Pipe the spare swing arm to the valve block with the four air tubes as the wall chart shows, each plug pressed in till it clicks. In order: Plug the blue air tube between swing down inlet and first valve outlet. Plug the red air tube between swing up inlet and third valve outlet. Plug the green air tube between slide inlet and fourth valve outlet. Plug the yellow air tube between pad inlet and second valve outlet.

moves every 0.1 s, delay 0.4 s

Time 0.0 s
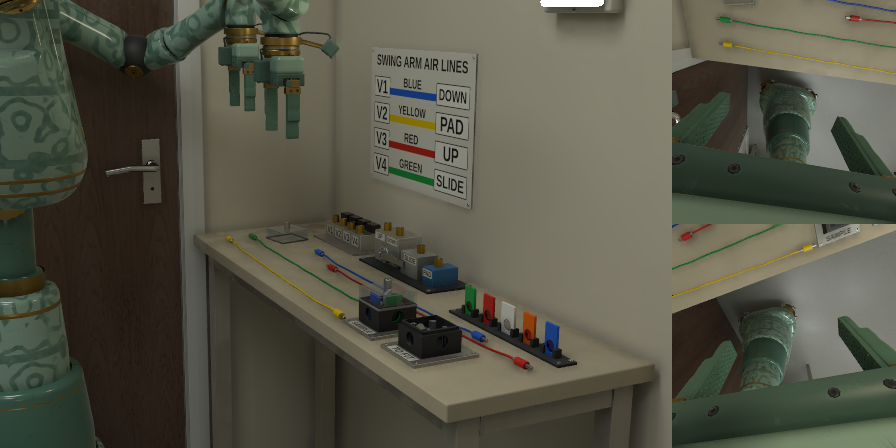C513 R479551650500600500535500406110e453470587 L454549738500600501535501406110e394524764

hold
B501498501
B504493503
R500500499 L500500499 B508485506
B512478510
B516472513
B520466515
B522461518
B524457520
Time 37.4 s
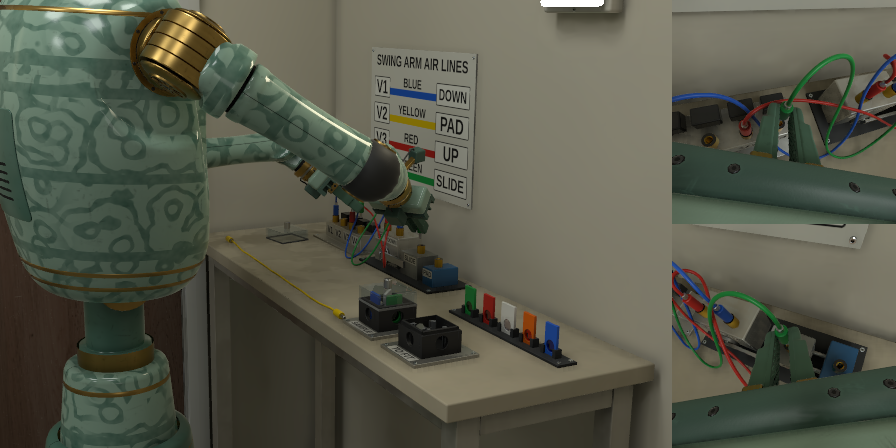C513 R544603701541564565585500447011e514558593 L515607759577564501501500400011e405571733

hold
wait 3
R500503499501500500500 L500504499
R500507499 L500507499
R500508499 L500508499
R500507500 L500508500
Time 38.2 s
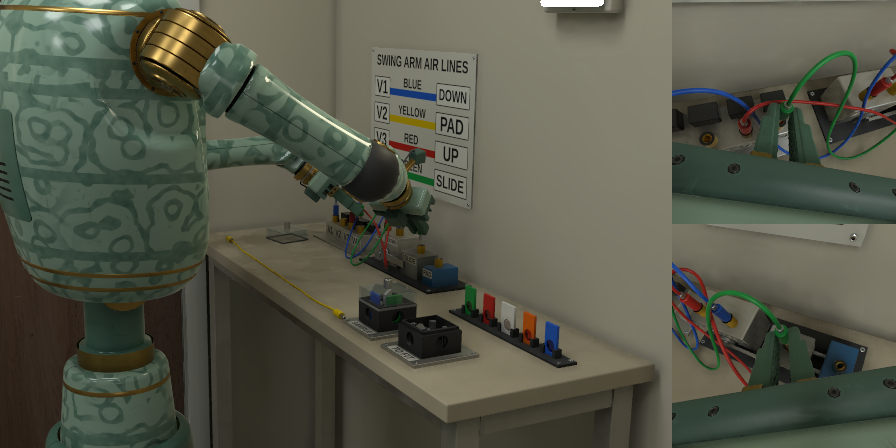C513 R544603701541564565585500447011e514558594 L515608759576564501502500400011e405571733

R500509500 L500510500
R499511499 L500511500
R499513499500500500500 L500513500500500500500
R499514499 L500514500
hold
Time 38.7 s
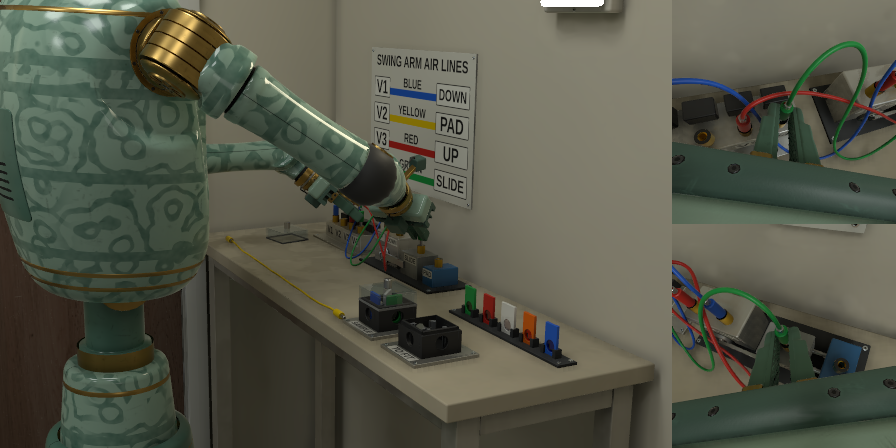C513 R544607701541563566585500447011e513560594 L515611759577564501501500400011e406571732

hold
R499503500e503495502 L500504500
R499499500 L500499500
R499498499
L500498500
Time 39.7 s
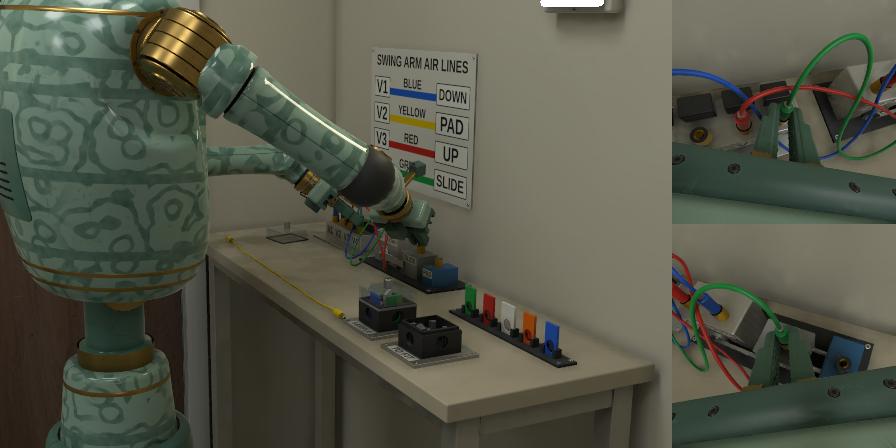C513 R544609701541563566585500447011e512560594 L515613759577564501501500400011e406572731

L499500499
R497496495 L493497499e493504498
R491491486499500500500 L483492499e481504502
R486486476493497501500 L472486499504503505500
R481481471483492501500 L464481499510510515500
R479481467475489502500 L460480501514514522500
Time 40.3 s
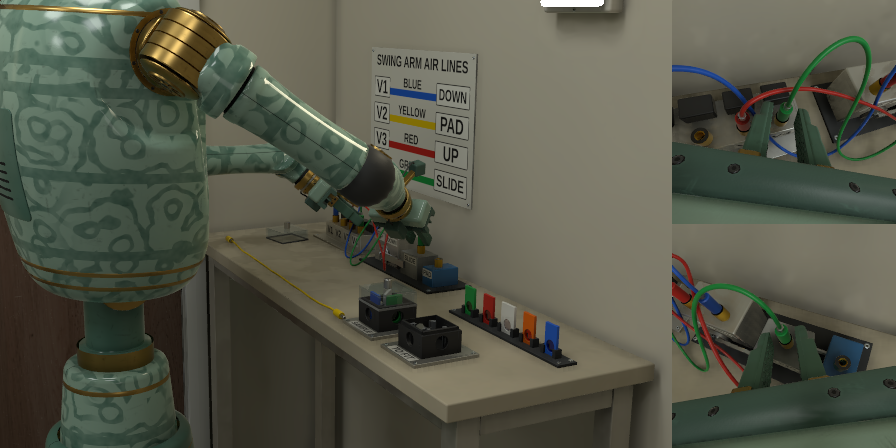C513 R544608701541563566585500447024e513560593 L515613759577564501501500400024e405572731

R478486464471487502500 L458484504514515524500
R477491463471487503500 L457490508514516525500
R476495462471487503500e511472506 L456494511515516525500
R476500462471487503503 L455498513515516525503
R477503462470487502500 L455500514515516525500
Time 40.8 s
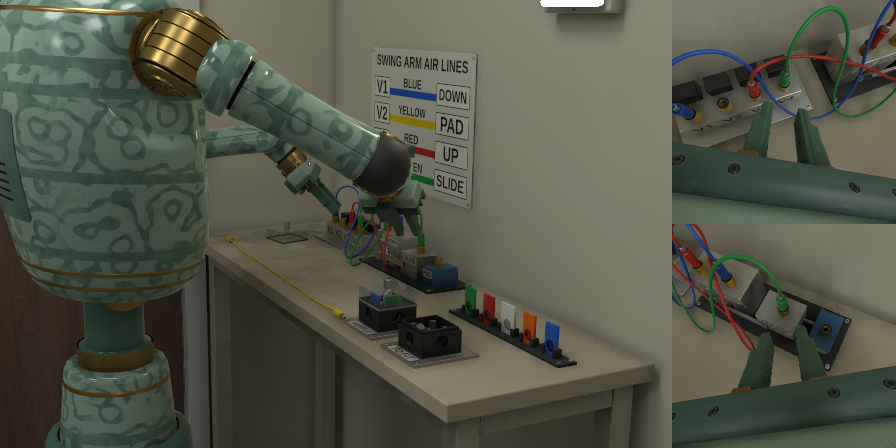C513 R535600687533579552590489459024e520550586 L499605759561579502486514402024e394564741

R476504462470486502504 L455502515515516525504
R476505463471487503500 L455504516515515525500
R476507463471487503500 L456505516515515525500
R476508463471487502500 L456507515515515525500
R477511463471487502500 L457509515515516525500
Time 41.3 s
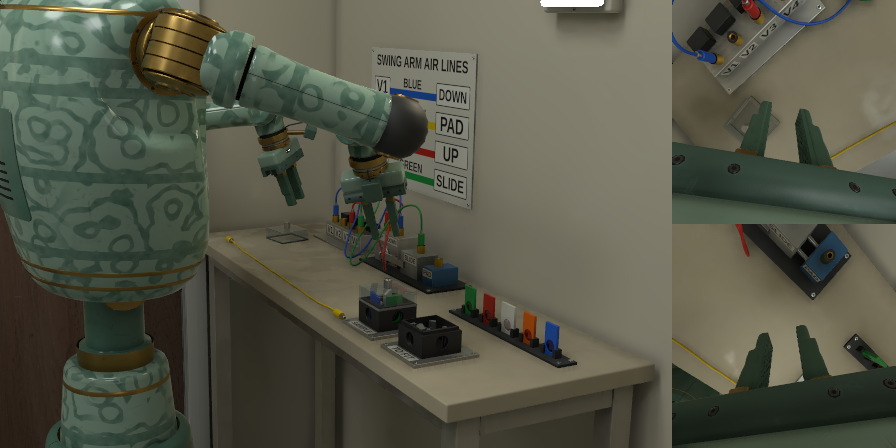C513 R523600667522597512597479491031e524538590 L475603765523596515451525416031e391554748

R478515464470487502500 L458513515515516525500
R480521468471488502503 L463519513515515524503
R484528474473488502500 L469526511514514523500
R488529482479491502500 L478528507511511518500
R493524490489496501500 L488523504
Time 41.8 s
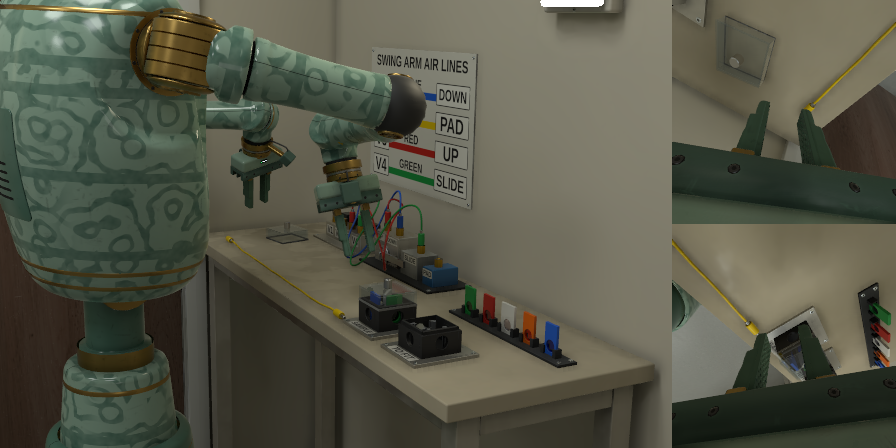C513 R510605648521592468596486524031e522534601 L453606773488591539421516440031e386551750

R497516496497499500500 L495515501
R499507498
L499501499
hold
L500500500
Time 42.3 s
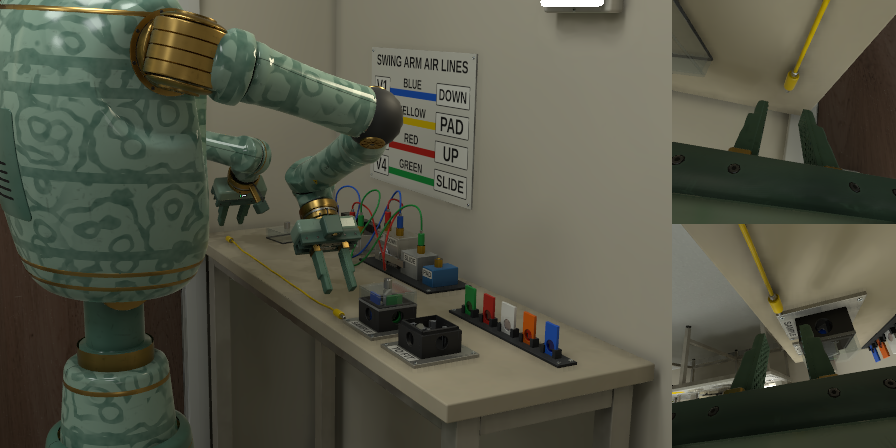C513 R504619638526576441591500540034e515542612 L441619778472577558410500457034e387556747

R500505500500500500496 L500506500501501500496
R500515500500499500500 L500515499
R500519500 L499519499500501501500
R499515500 L500515500500501500500
R500508500 L500508500
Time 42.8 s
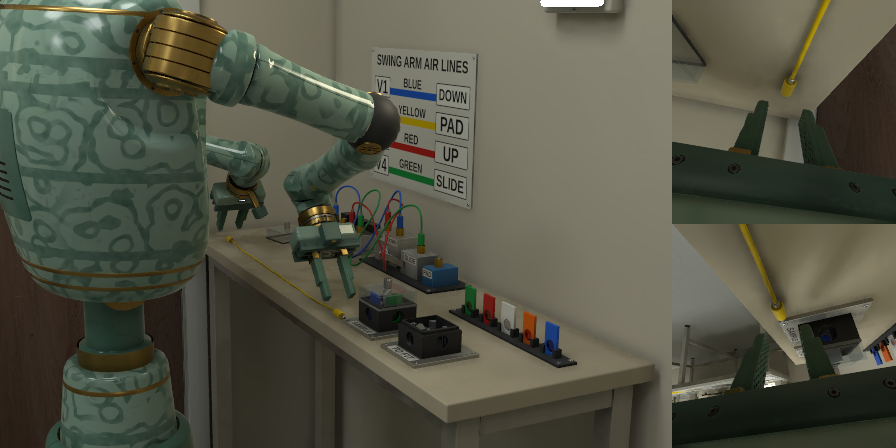C513 R504620638526577441591500541030e515543611 L440620778473577558410500457030e387557747

hold
R500500499501500500500
hold
R499500500500500500470 L500499499500500500470
Re499503498
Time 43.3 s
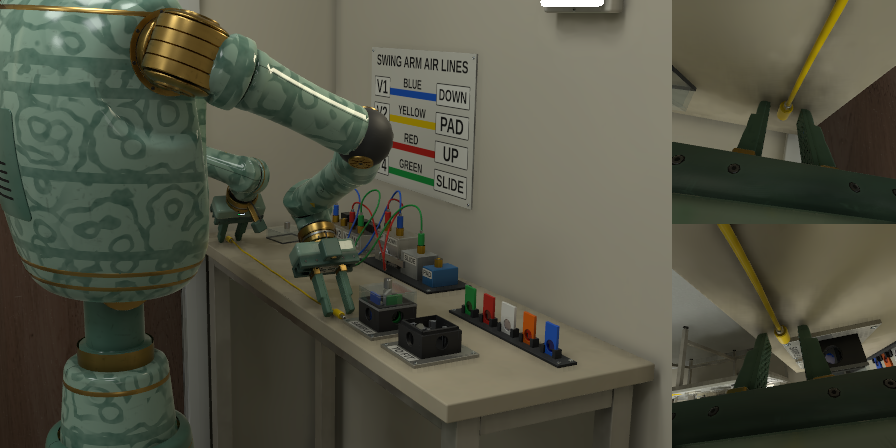C513 R504627638527576441591500541030e513548611 L440627778473576559409500458030e388559745

L500500500
R500499499
hold
hold
R500500500
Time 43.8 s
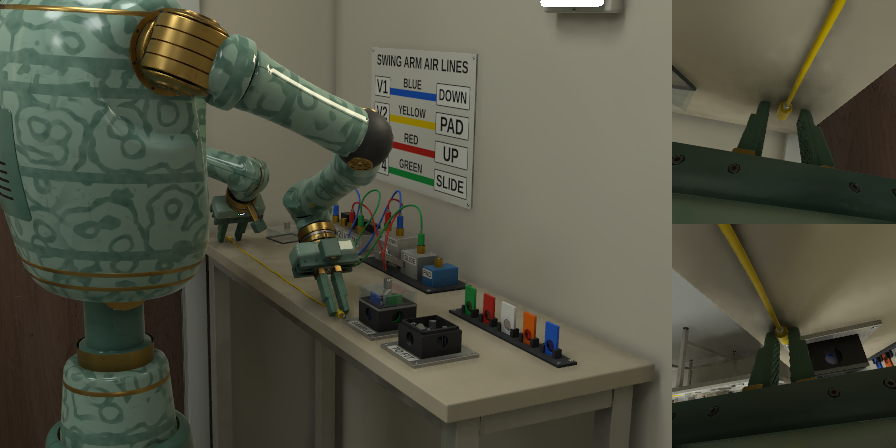C513 R504627638527577442591500541011e513549611 L440627778473576559409500458030e388559745

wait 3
R499487501503501500500 L500487499499499498500
R500475502507503499500 L502473498497496494500
R501465505515507499500 L504461496492491487500
R503462509522511499500 L508455495488487481500
R507463516526513499500 L515452494486485478500
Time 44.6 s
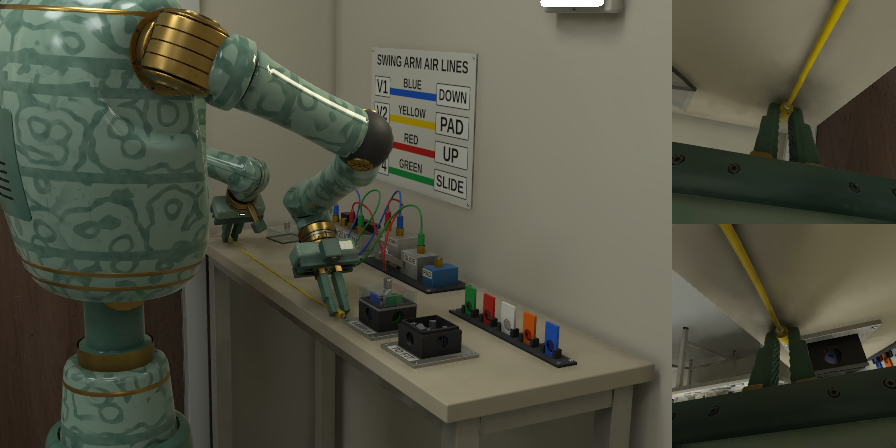C513 R504626638527577442591500541011e514547610 L440627778473577558409500458011e387558746

R512468522527514498500e514487466 L524456493485484477500
R520476528527513498500e509498468 L534465494485484477500
R527483533527513498500 L541475495484483476500
R532489535528513498500 L546482495484483475500
R534492536529513498500 L548486496485483474500
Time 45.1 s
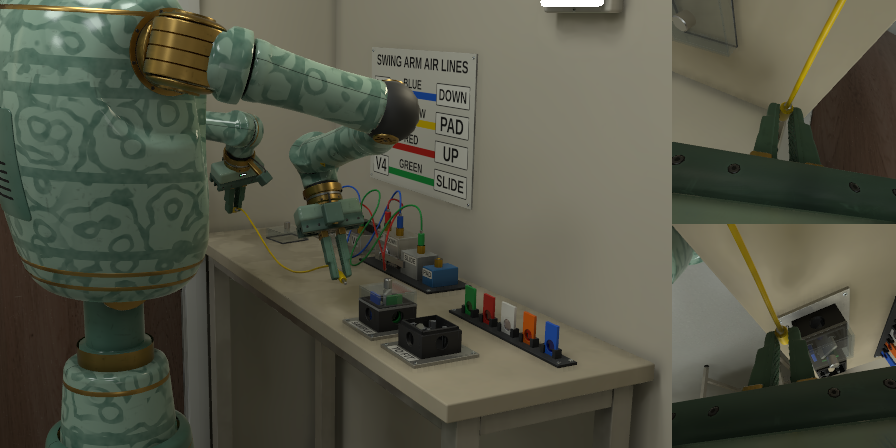C513 R506608643521592468596486523011e524535596 L445605775489591540422517440011e380547752

R535495534529513497500 L549487497486484474500
R536497534529513497500 L549487498486484475500
R537499533529513497500 L549487499485483475500
R537500532530513497500 L549488501485483474500
R537501531530514497500 L549491506486483474500
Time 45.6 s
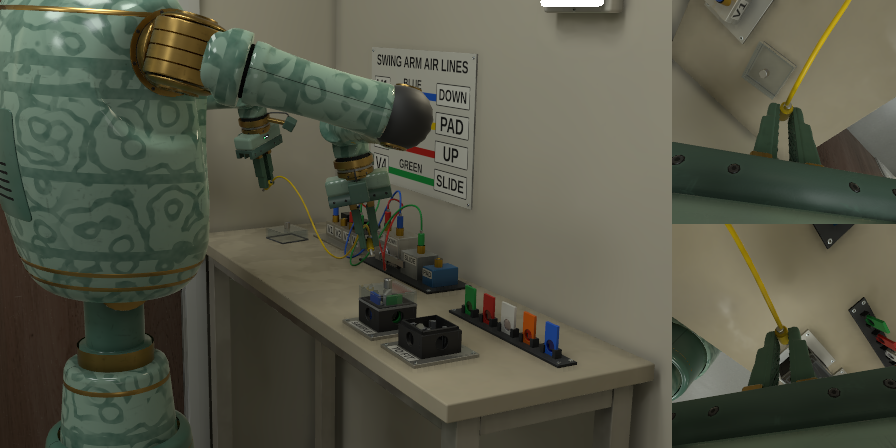C513 R521601661521597511597480490011e525540583 L468594773523596516454525415011e385548751

R536502530529513497500 L547497510486484475500
R531506526525511497500 L540513511487485478500
R525509521521509498500 L531528511490487481500
R516512513513506499500 L519536507495492488500
R509512507 L509537503
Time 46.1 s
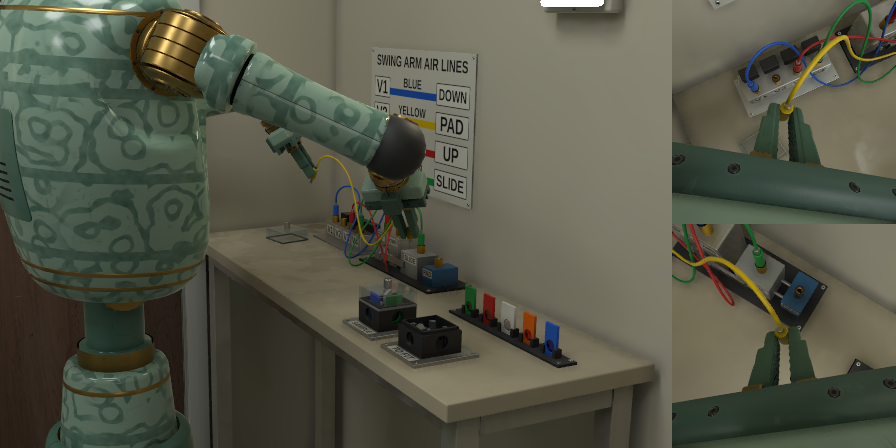C513 R540600678533579551590490458011e520551577 L494588774561579504491512401011e394556747

R504510503 L502531501
R502507501 L500522500
L499511500
R499501500
hold
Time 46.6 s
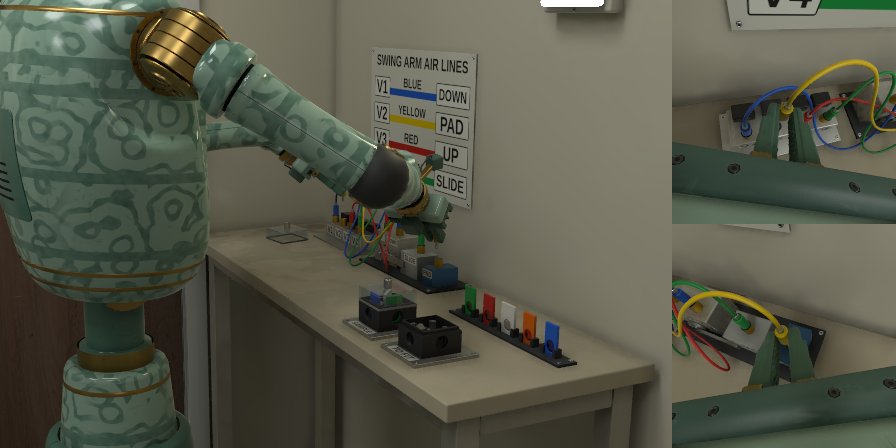C513 R550604686541564565585500447011e516558579 L506602778576564505507500400011e400565740

L500500499
hold
hold
hold
R500503500 L500503500
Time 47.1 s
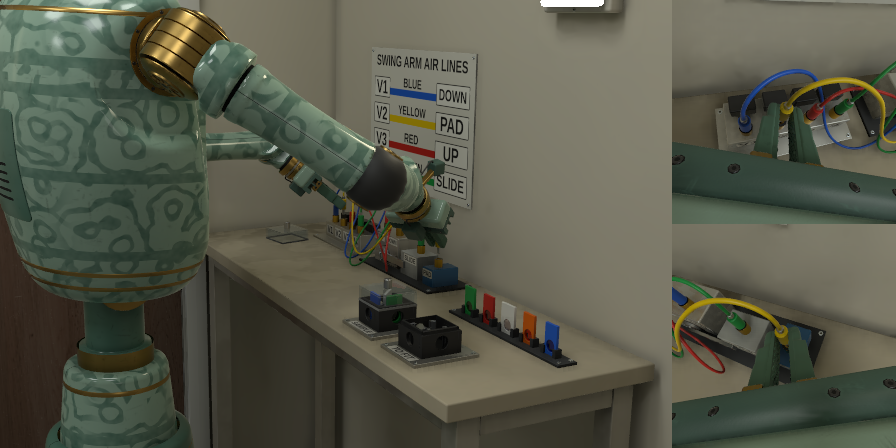C513 R551606687541564565585500447011e516558580 L506608778576565506507500400011e402566738

R501507501 L501506500499500499500
R501509501 L501507500
R500508500 L500507500
R500509499 L499508500
R500511500 L500511500
R500513500 L500514500
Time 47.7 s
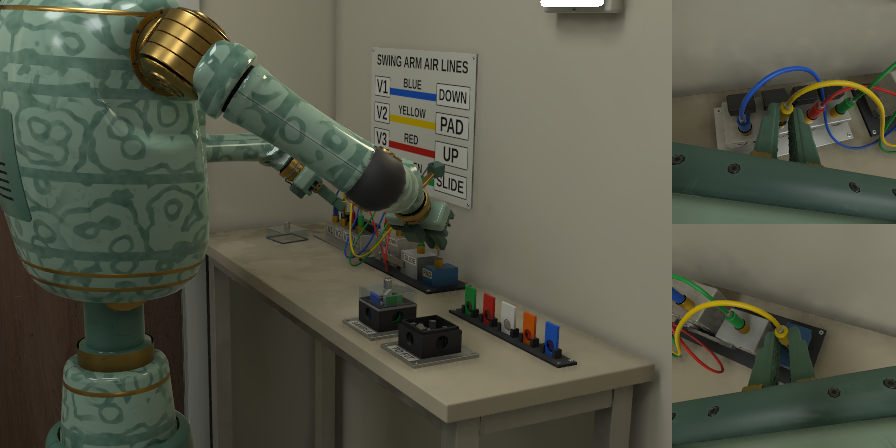C513 R551608687541564565585500447011e515559581 L506609778576564505507500400011e402567738

R500514500499500500500 L500514500
L500514500
L500511500
R500504500 L500504500
R500499500 L500499500
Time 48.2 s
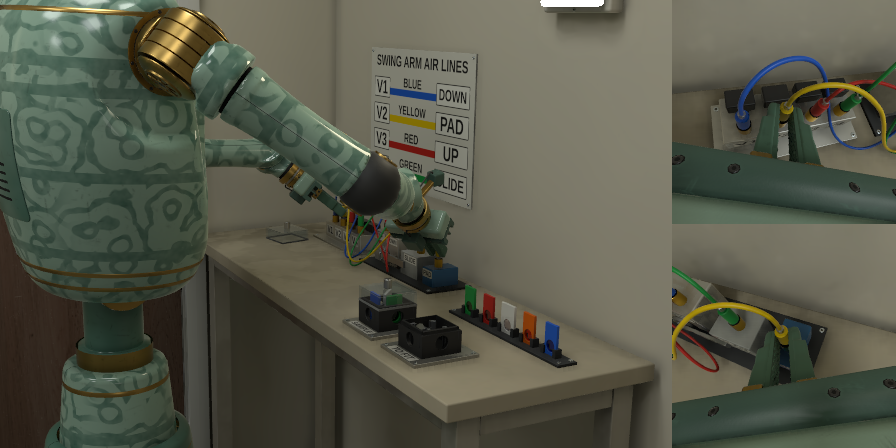C513 R551611687542562566585500447011e513561582 L506612778578562505507500400011e404568736

R500498500
L500498500
hold
hold
R500498500500500500513 L500498500500500500513
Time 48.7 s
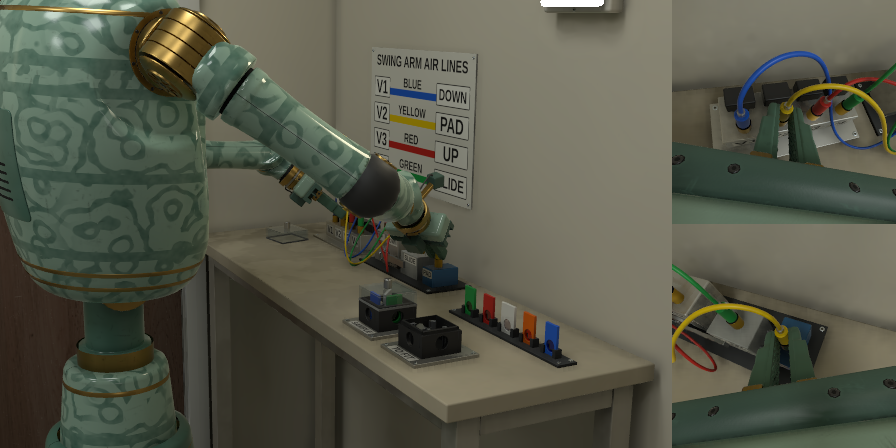C513 R551612687541564565585500447011e514561581 L506613778577564505507499400011e403568737

hold
hold
hold
R497498496e502497495 L495498500
R493492489 L486492499
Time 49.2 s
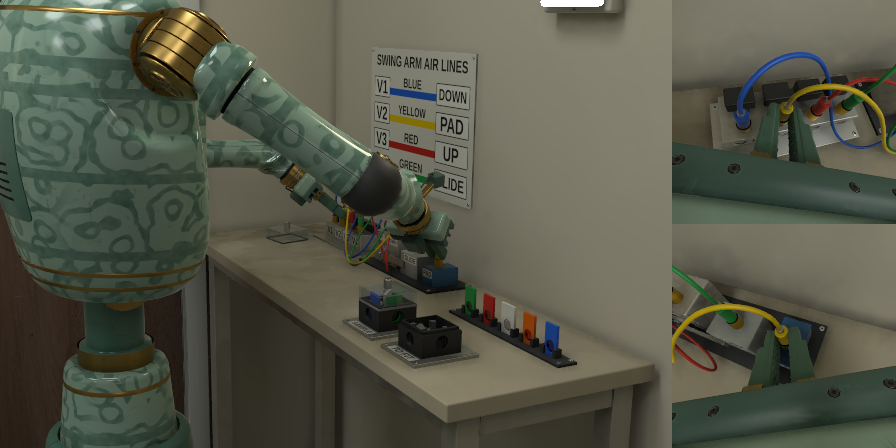C513 R551611687541564565585500447024e514561582 L506613778576564505507499400024e404567737

R488484482 L478485498
R485477477 L473477497
R485472477500500500516 L473471498500500499516e466494508
R487468480 L475468498e469491508
R490470484500500500515 L481470498500501500528
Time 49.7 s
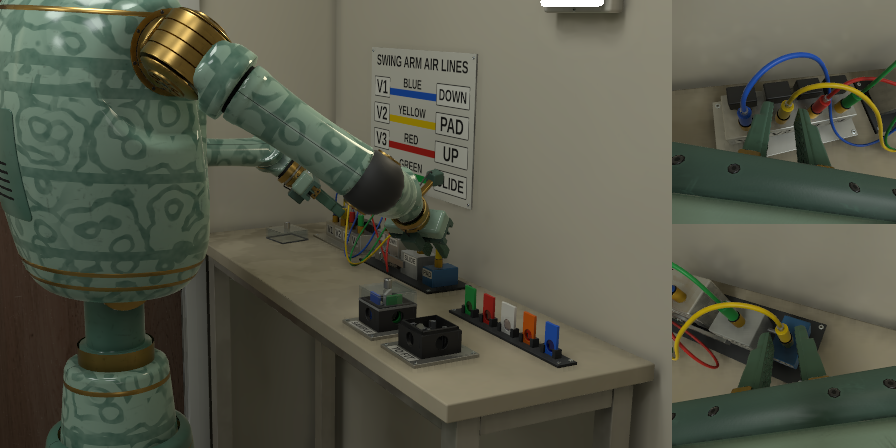C513 R550609684541564565585500447024e515559576 L503611778576564505507500400024e397567738

R493475489 L487475499
R496484494 L492484499
L497492499
R500498499 L499498500
hold
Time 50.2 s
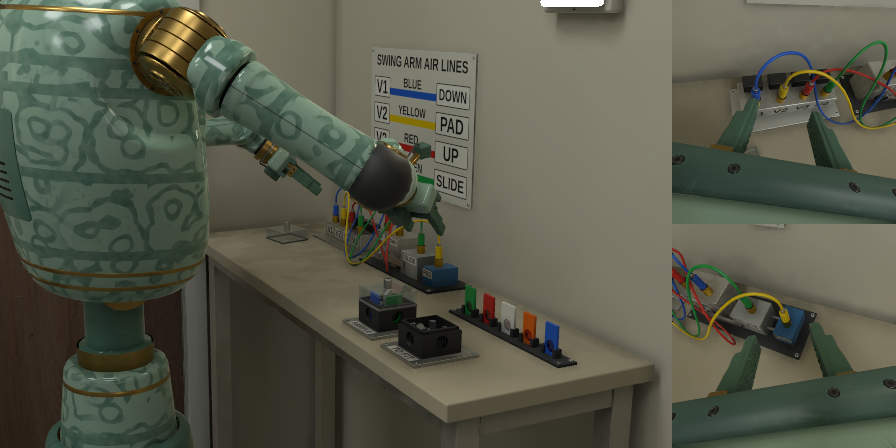C513 R543594674541564565585499447055e517554565 L491596777577564506507500400055e383562743

hold
hold
hold
hold
hold
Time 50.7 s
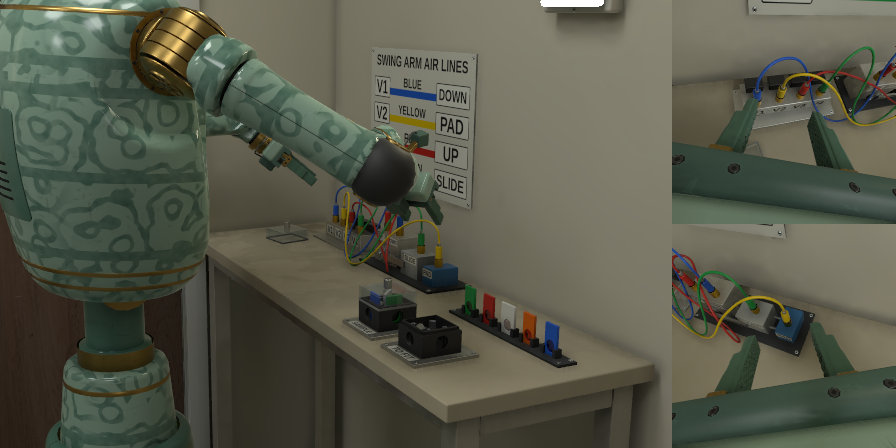C513 R542591673541564565585500447055e517554564 L489593777577564505507500400055e382561743

hold
hold
hold
hold
hold
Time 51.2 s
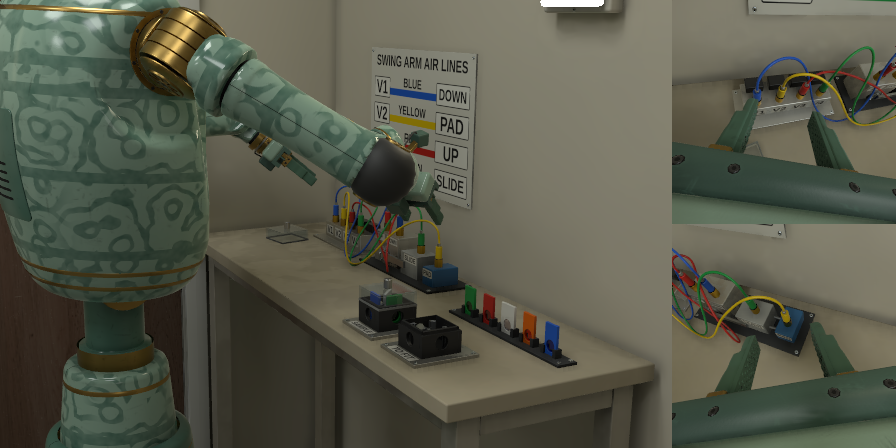C513 R542591673541564565585500447055e517554564 L489593777577564505507500400055e382561743

hold
hold
hold
hold
hold
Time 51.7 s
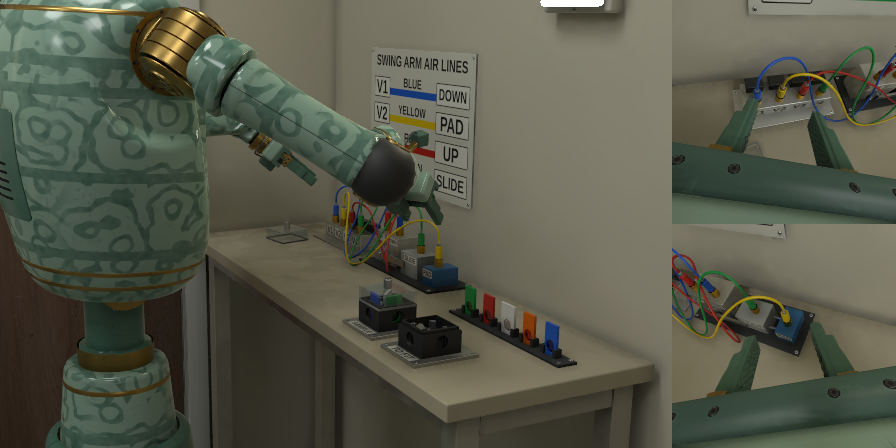C513 R542591673541564565585500447055e517554564 L489593777577564505507500400055e382561743

done
